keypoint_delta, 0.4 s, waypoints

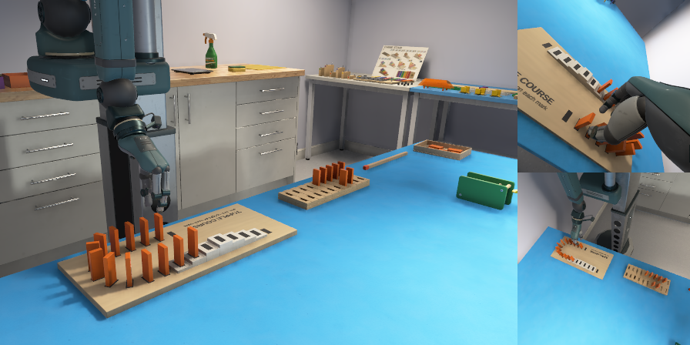R -204 342 827, -2 100 -5, 67 -2 -74, 17, tips 16 24 124, 16 69 125, 6 43 74. Base. Camera 433, 1 31 95, 100 -2 0

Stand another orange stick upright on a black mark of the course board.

R500500500498501504504500497t500499500i500500500m500500500 B487500500
